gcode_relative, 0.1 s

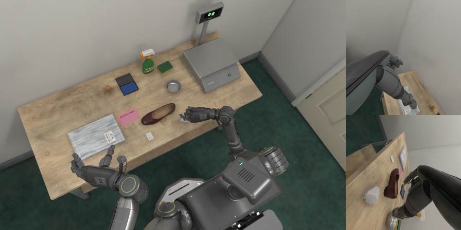R 552 -158 132, 72 4 -70, 4 99 10, 61, tips 18 2 148, 18 109 149, 7 52 89, -12 48 78, -25 46 71. L 423 414 606, 78 -19 -60, -20 -98 4, 114, tips 18 13 147, 25 -124 148, 5 -124 149, -15 -125 145, -33 -123 122. Camera 109 370 1584, 30 -27 -91, -48 -87 10

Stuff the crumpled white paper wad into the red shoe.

T1 G91 G1 X-2.7 Y-0.8 Z-13.3 A-1.3 B-1.3 C0.8 S61.2
